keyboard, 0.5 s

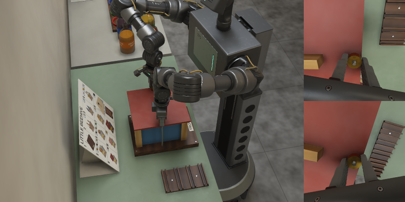R -33 1390 1388, 0 100 0, -61 0 79, 29. L 6 1390 1167, 0 100 0, -4 0 -100, 29. Base. Camera 2382, -2 73 68, 100 3 0

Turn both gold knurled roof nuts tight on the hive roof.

R> e60 x28 L> d1 w1 e60 x28
